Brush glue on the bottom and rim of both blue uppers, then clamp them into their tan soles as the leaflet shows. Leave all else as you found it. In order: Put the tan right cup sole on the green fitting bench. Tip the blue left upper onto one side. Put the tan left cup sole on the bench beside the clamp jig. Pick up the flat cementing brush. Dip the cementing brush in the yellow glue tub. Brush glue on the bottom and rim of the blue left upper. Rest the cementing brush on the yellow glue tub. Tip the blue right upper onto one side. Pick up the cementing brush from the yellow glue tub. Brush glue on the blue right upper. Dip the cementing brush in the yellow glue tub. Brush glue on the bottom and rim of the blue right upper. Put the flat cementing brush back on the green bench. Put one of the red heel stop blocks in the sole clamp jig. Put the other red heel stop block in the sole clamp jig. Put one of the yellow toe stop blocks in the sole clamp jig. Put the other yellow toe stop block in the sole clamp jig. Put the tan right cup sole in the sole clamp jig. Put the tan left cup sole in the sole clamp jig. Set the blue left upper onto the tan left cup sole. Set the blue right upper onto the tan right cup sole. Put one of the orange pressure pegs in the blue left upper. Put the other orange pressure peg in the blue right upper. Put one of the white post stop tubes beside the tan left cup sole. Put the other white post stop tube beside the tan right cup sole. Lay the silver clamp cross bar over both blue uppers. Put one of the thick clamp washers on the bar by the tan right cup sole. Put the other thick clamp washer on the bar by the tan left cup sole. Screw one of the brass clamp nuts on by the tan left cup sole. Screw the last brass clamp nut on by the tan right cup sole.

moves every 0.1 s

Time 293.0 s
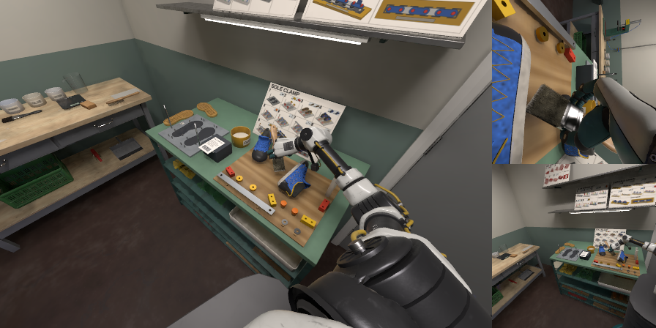C546 R534645406489580559401498485045t515516624i524576625m506576625r490543556l478542551e579604306 E470545

hold
hold
R504499494501500500500
R509501490
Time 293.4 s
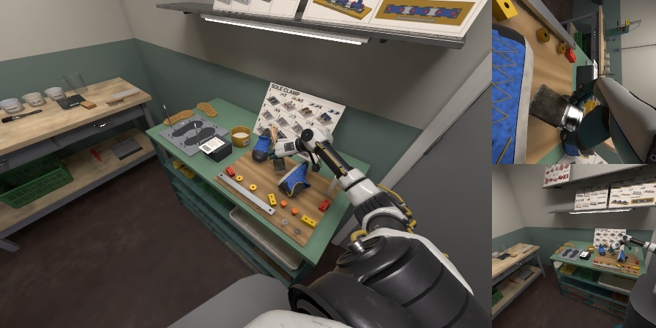C546 R535646405489580559401498485045t515516624i524575625m507576625r490543556l478542551e580603305 E470545

R513502490502500500500
R514502495
R515503504
R517505513
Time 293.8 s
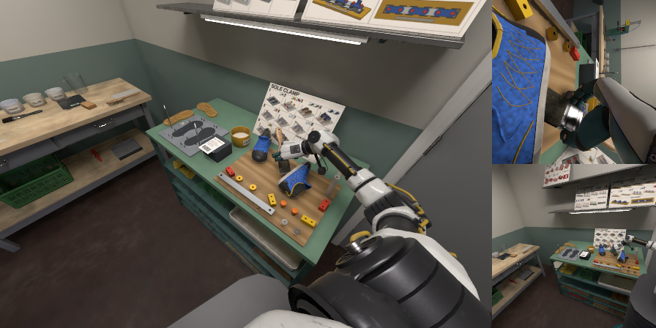C546 R542647405489579561401498485045t515516624i524575625m506576625r490543556l478542551e585600304 E470545

R516507518
R516507518
R515505517
R514501515
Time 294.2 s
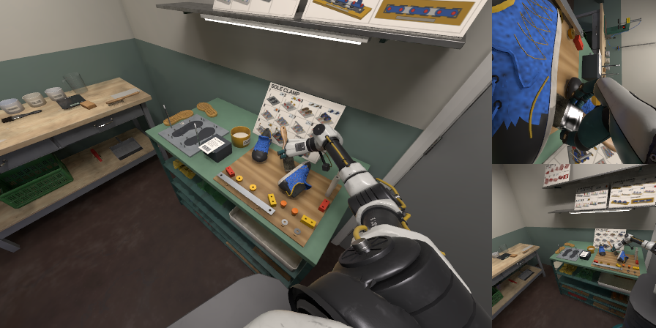C546 R549651413489579560401497485045t515516624i524575625m507576625r490543556l478542551e577601310 E470545

R504497513
R493492509
R486483496t503531493i498484496
R485474482
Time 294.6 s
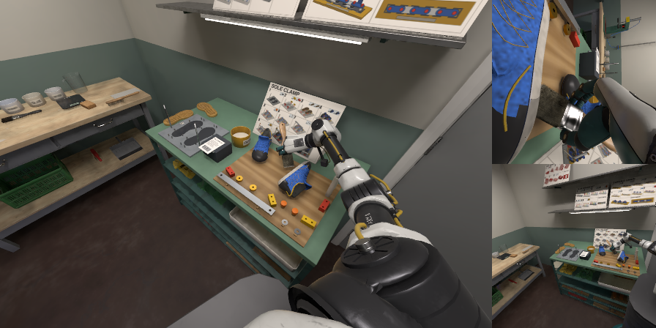C546 R546647414489579560401498485045t515516624i524575625m507576625r490543556l478542551e574600313 E470545

R486470473
R487470471
R491476474
R499486480
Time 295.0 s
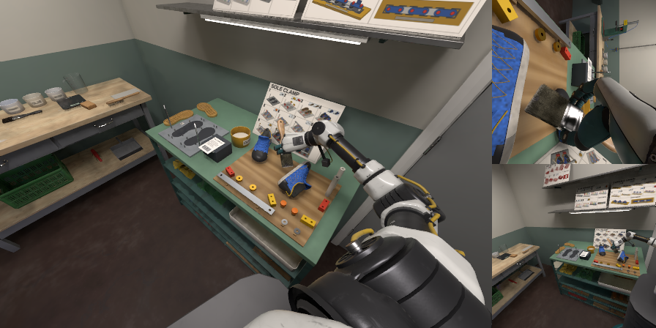C546 R542637404490579561401498485045t515515625i524575625m507576625r490543556l478542551e588594305 E470545

R508495488
R515497500
R519496510
R521496515
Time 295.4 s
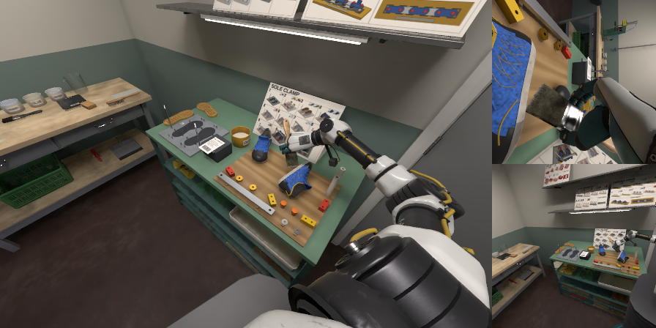C546 R549636405489579561401498485045t515515625i524575625m506576625r490543556l478542551e593589304 E470545

R520497516
R518498515
R516499512
R514500509
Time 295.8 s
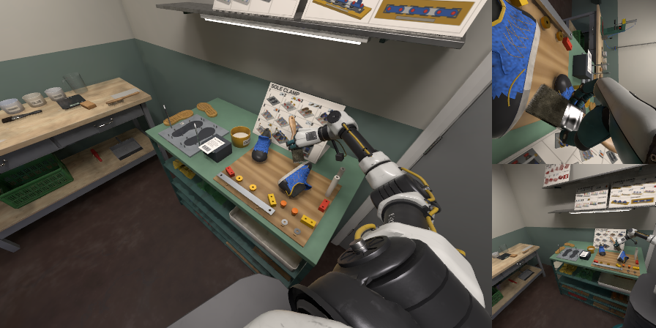C546 R556636411489579560401498485045t515515625i524575625m506576625r490543556l478542551e587591308 E470545

R512501508
R507503509
R497507509
R481516506
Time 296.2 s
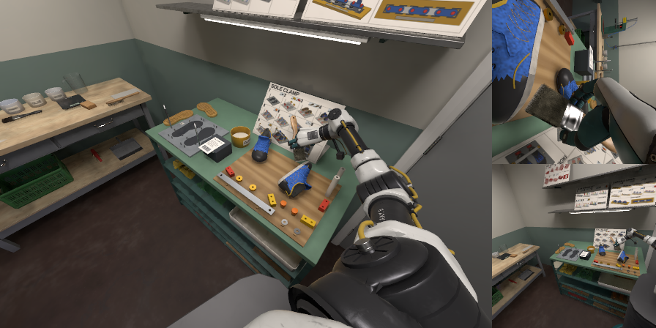C546 R557639416489579560401497485045t515515625i524575625m506576625r490543556l478542551e580593313 E470545

R472524502
R471528496
R480525492
R494514488
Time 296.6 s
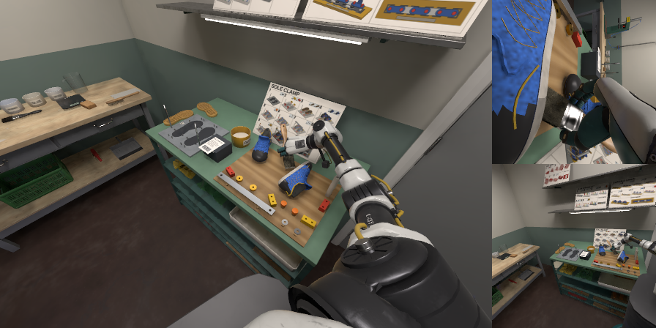C546 R548650414489579560401498485045t515515625i524575625m506576625r490543556l478542551e574600313 E470545

R507503489
R514498496
R516497502
R515496505
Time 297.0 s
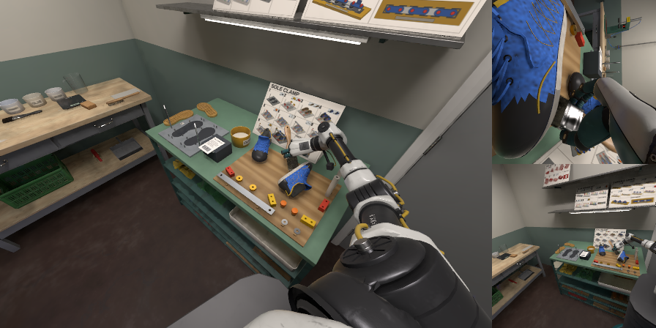C546 R554651414489579561401498485045t515515625i524575625m506576625r490543556l478542551e576599312 E470545

R514494504t504531492
R513491502
R513489500
R512486499
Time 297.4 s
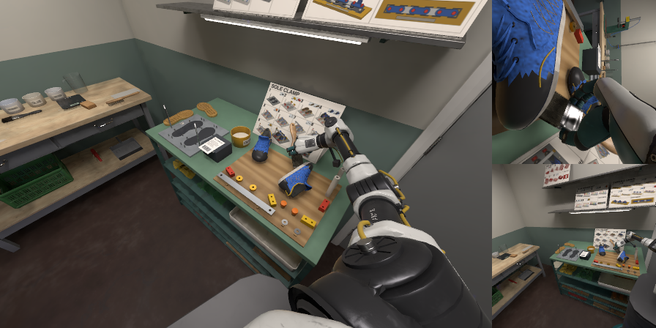C546 R559648415489579560401498485045t516515625i524575625m506576625r490543556l478542551e576596315 E470545

R510485498
R508483496
R505483495
R502482493
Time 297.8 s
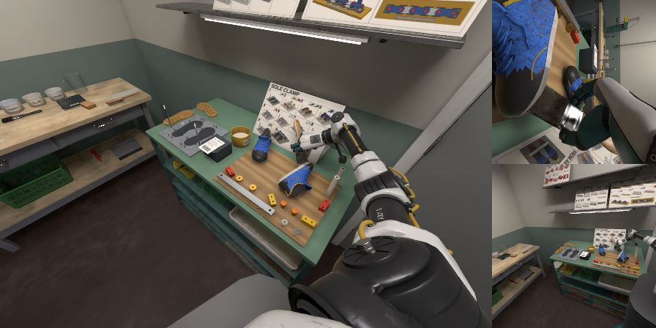C546 R562642415489579561401498485045t516515625i524575625m506576625r490543556l478542551e579593314 E470545

R498482492
R495483491
R492486490
R488490489t501531492
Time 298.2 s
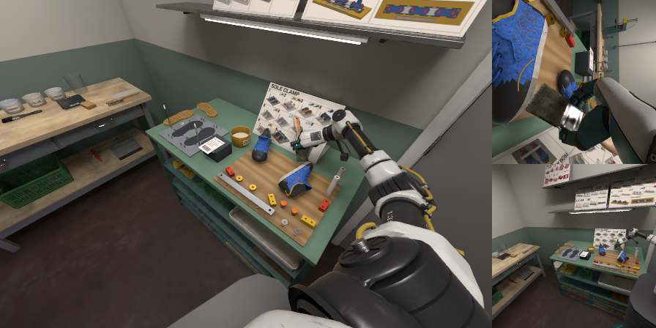C546 R560637412489579561401498485045t516515625i524575625m506576625r490543556l478542551e586591310 E470545

R486492490
R482493490
R480492494
R482489504
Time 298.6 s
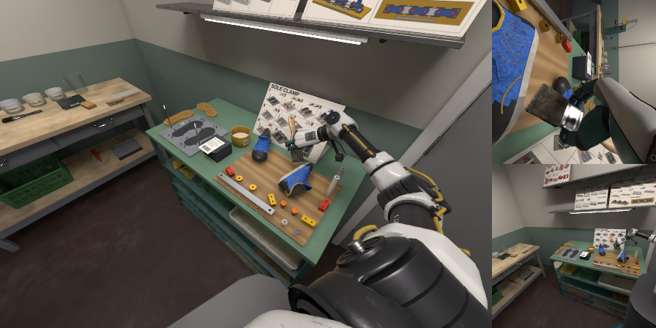C546 R553634409489579561401498485045t516516625i524575625m506576625r490543556l478542551e589589307 E470545

R486487511
R492491508
hold
hold
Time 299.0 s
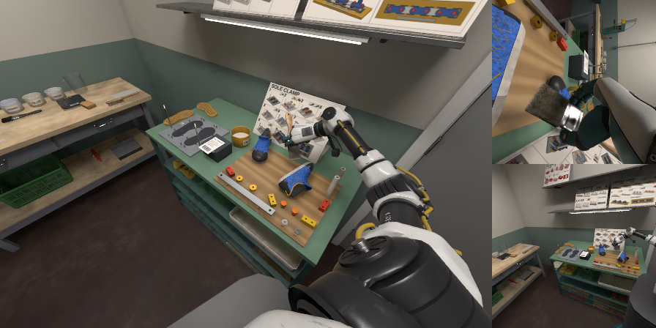C546 R551632412489579560401498485045t516516625i524575625m506576625r490543556l478542551e585592310 E470545

hold
R497498498498504501500
R494498499495510503500
R491499500492516504500
